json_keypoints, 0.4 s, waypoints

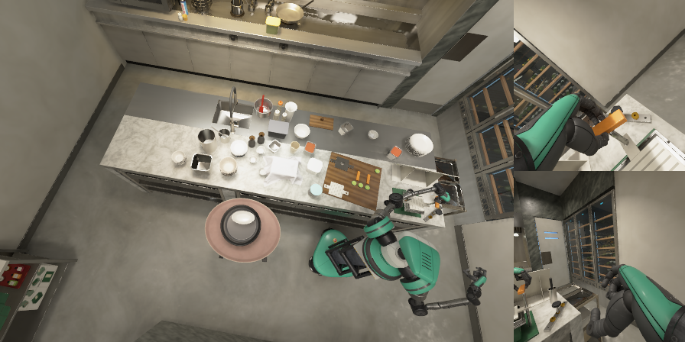R 458 -355 320, 51 66 -55, 84 -25 48, 27, tips 17 18 107, 16 76 108, 6 44 74, -10 40 66, -22 39 60. L 687 92 242, 12 -14 -98, -62 76 -18, 20, tips 15 -29 124, 23 -64 125, 6 -64 125, -10 -40 59, -21 -40 54. Base. Camera -923 496 1925, 22 30 -93, 87 -48 5
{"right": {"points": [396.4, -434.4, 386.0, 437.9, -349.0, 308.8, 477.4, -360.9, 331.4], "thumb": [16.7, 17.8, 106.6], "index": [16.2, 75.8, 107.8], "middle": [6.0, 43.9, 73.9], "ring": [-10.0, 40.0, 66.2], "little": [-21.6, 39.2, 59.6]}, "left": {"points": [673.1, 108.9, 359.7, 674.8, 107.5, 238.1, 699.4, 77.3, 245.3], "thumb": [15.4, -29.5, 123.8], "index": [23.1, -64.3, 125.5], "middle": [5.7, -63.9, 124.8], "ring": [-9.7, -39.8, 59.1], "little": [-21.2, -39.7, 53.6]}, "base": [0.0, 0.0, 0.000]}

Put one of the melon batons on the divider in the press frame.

{"right": {"points": [396.1, -434.3, 386.1, 437.6, -348.9, 309.0, 477.2, -360.8, 331.5], "thumb": [17.3, 17.4, 106.4], "index": [16.1, 75.9, 107.8], "middle": [6.0, 43.7, 73.4], "ring": [-10.0, 40.0, 66.3], "little": [-21.4, 39.2, 59.6]}, "left": {"points": [653.5, 122.3, 386.3, 661.2, 116.5, 266.0, 678.3, 99.0, 270.5], "thumb": [16.1, -41.1, 120.4], "index": [22.4, -58.4, 124.0], "middle": [5.5, -58.3, 122.9], "ring": [-9.7, -41.2, 56.8], "little": [-21.3, -41.0, 51.5]}, "base": [-0.1, -0.1, -0.001]}
